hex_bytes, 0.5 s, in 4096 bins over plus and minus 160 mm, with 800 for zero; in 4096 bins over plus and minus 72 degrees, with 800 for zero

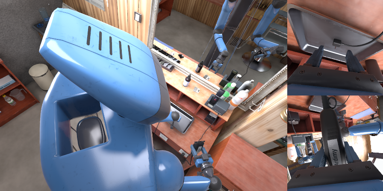R 408 984 283, -12 33 94, -99 0 -13, 52. L 368 1240 610, 27 89 38, -86 5 51, 66. Base. Camera 2095, 6 83 56, 100 -7 0

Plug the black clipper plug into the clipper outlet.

8008008008008008008E18078368A77E37C385C4B7800800800
